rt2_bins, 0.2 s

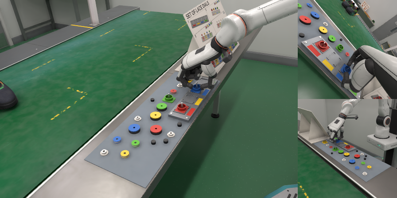R 633 74 20, 1 -14 -99, 94 34 -4, 14, tips 24 41 154, 25 89 157, 9 62 96, -14 59 85, -31 58 77. Camera 183 839 551, 57 -61 -55, -76 -65 -6

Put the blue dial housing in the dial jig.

0 128 128 126 142 131 128 236 128 128 128 128 128 128 128 128 128 128 128 128 128 128 128
